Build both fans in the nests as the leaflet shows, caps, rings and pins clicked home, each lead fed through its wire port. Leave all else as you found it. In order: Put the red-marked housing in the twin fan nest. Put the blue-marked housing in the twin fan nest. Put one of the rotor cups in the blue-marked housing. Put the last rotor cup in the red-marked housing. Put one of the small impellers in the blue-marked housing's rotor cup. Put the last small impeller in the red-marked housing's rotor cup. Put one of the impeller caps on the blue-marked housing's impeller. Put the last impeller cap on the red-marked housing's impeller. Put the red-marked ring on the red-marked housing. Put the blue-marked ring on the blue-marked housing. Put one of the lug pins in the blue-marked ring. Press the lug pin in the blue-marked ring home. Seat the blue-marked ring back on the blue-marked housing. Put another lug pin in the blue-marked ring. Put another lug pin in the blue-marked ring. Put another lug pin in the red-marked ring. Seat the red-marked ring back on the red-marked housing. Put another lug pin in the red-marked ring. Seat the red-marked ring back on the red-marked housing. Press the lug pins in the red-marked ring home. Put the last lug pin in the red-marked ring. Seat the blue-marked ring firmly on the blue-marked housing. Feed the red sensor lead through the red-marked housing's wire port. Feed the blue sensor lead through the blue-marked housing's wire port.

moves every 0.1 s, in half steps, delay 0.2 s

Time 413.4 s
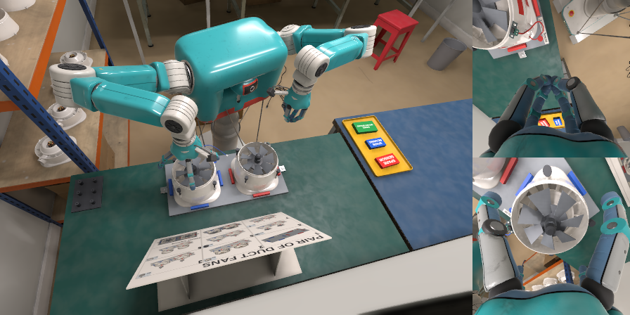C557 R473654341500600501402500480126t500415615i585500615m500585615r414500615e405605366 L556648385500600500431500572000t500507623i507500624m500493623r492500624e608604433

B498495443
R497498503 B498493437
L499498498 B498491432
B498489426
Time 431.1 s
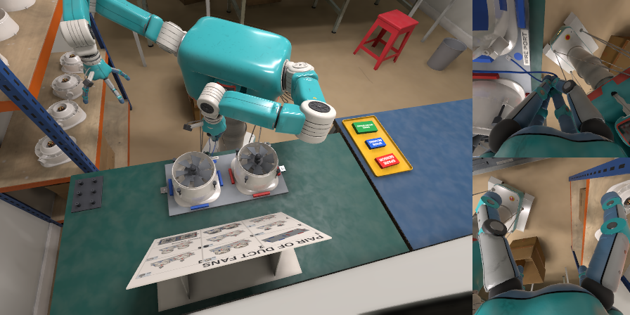C557 R391654415500600500425500566126t500415615i585500615m500585615r414500615e371605484 L493672380503599513409497542000t500505625i506500628m500494628r494500627e561616355

L503524482471512508500
L502522477469512510500
L503520475469514510500
L500516472470516511500
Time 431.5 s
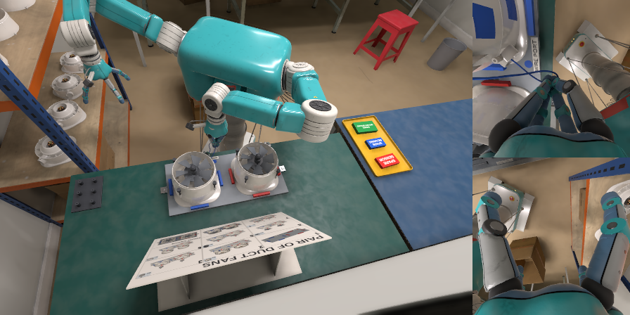C557 R391654415500600500425500566126t500415615i585500615m500585615r414500615e371605484 L493678376497600492414502551000t500505625i506500628m500494627r495500627e562616355

L499512470469516512500
L498506468470516514500
L497502474476516512500
L498498478482512510500
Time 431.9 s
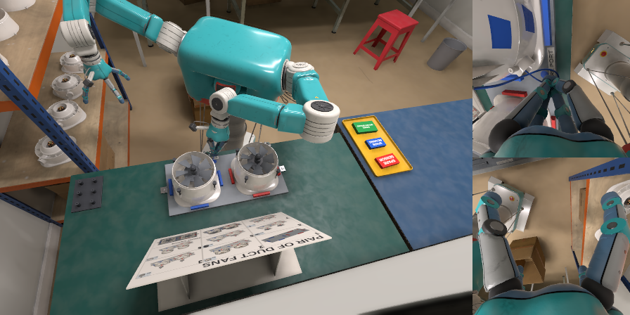C557 R391654415500600500425500566126t500415615i585500615m500585615r414500615e371605484 L493682369486595470420507560000t500505625i506500628m500495627r494500627e564616355

L498496488489506506500
hold
hold
hold
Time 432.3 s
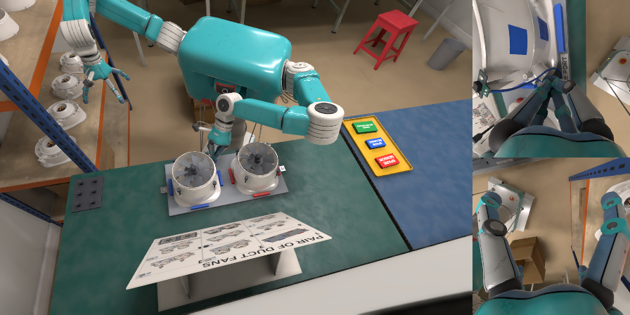C557 R391654415500600500425500566126t500415615i585500615m500585615r414500615e371605484 L492682364476588460425510565000t500505625i506500628m500495627r495500627e567617354

L504498505m500525486r526500486
L505498506t500490493i482500490m500518490r518500490
L505498509t500502497i498500496m500499498r502500496
L505496509t500511499i509500496m500489497r491500496
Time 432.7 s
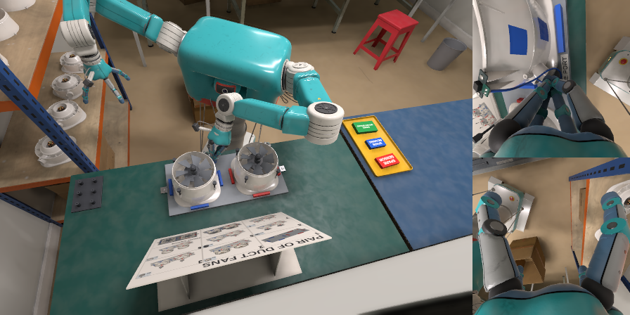C557 R391654415500600500425500566126t500415615i585500615m500585615r414500615e371605484 L492682364476588460425510565000t500505625i506500628m500495628r494500627e567617354

L506486511t500511499i514500497m500489495r486500497
L506476513498498501500t500510500i510500496r489500496
L506462521500492503500t500504500i506500499m500495499r494500499
L506452526503486503500t500501500i502500499m500498500r499500499
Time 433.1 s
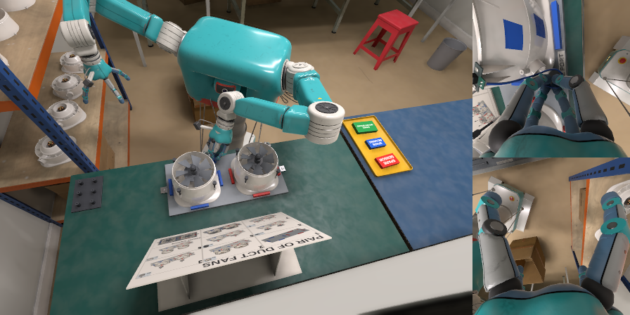C557 R391654415500600500425500566126t500415615i585500615m500585615r414500615e371605484 L493681366476588460425510565011t500513623i511500624m500489625r489500624e568616355

L505456525503484503500t500499500e492470512
L501468520501486504500i499500500r501500500e490474510
L500482513503492503500
hold
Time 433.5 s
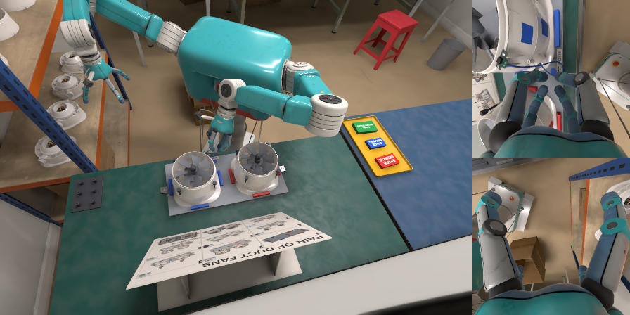C557 R391654415500600500425500566126t500415615i585500615m500585615r414500615e371605484 L495673370478588458419508558019t500517623i516500623m500484623r483500623e567610357

hold
hold
hold
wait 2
L502502512490506500500t500495500i496500500m500505500r504500500
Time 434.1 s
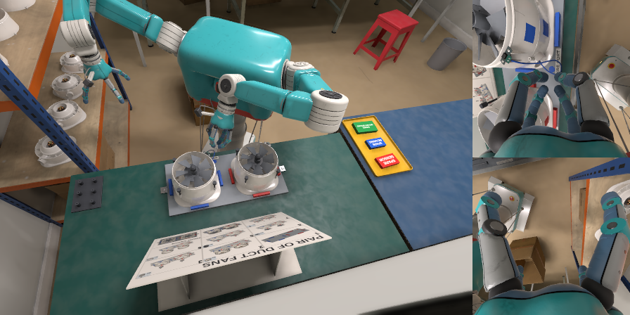C557 R391654415500600500425500566126t500415615i585500615m500585615r414500615e371605484 L495671372478588458417506556018t500516623i515500623m500484623r484500623e566609357

L502508524480512501500
L501522533474514500500t500495500i496500500m500505500r504500500
L501538533473514499500t500495500i495500500m500505500r505500500
L502548522479510499500t500495500m500505500r505500500
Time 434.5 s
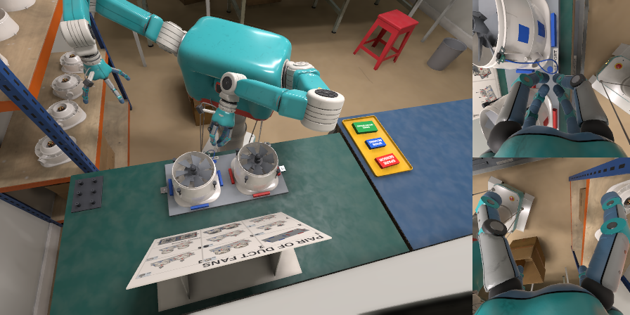C557 R391654415500600500425500566126t500415615i585500615m500585615r414500615e371605484 L495672375475584451420511560011t500512623i513500623m500487623r487500623e564608358

L501550507487506500500t500495500i495500500m500505500r505500500
L499536486494504499500t500495500i495500500m500506500r505500500
L496518470t500495500i494500500m500506500r506500500
L495504463t500497498i496500498m500504498r504500498
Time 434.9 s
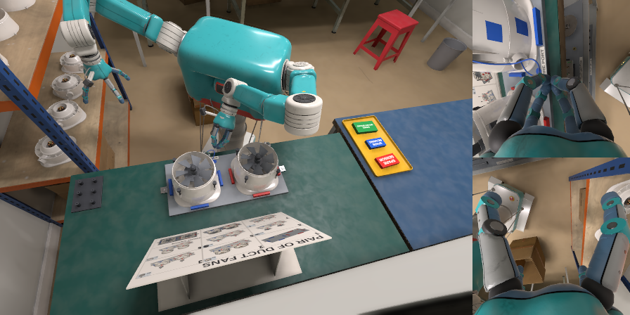C557 R391654415500600500425500566126t500415615i585500615m500585615r414500615e371605484 L495683378472577442425520563002t500507624i509500624m500492624r491500624e553613358

L491496464t500493496i491500495m500509495r509500495e520498499
L486494467t500490494i486500492m500514492r514500492e517492499
L480492470t500487493i483500490m500517490r517500490
L474490480m500517490
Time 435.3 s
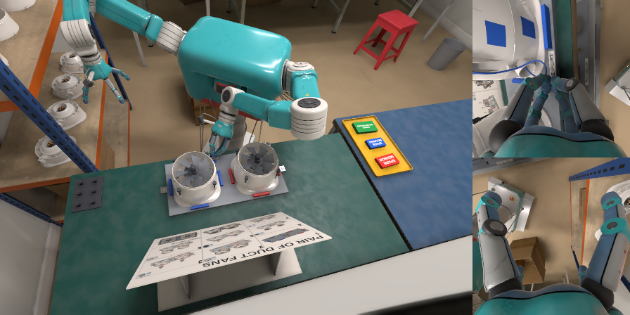C557 R391654415500600500425500566126t500415615i585500615m500585615r414500615e371605484 L493684370472577442425520563000t500506624i508500624m500493624r492500624e557615356

L467490491
L465492495
L469494497
L482494497
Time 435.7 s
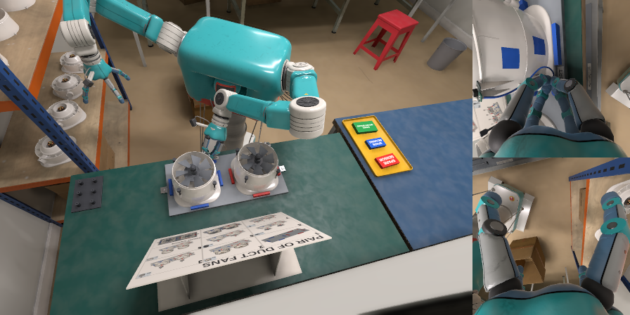C557 R391654415500600500425500566126t500415615i585500615m500585615r414500615e371605484 L486683366472577442425520563000t500505624i507500624m500494624r493500624e556614356

hold
hold
L501498502
hold
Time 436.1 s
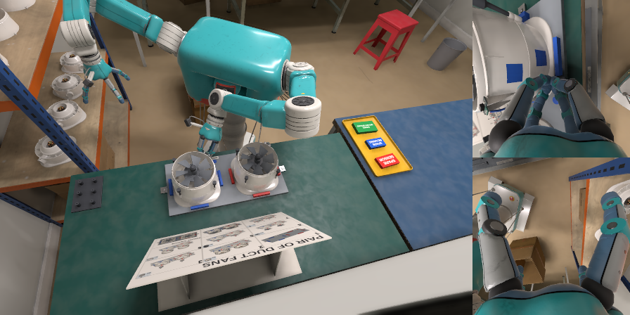C557 R391654415500600500425500566126t500415615i585500615m500585615r414500615e371605484 L483682365472577442425520563000t500505624i507500624m500494624r493500624e553615357

L504498505
L511498520
L521494535
L527488545
